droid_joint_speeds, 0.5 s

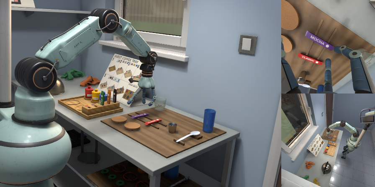R joints -4 47 76 0 53 4, 602 46 89, -1 0 -100, 100 0 -1, 97, tips 0 -116 124, 23 13 147, -23 13 146. Torso joints 319. Base. Camera -398 -1020 560, 64 71 -28, 75 -66 5

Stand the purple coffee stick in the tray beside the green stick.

[0.01, 0.15, 0.02, 0.00, -0.19, 0.08, 0.32, 0.000, 0.000, 0.000, 0.000, 0.000, 0.000, 0.000, 0.000, 0.000, 0.000, 0.000, 0.000, 0.000]
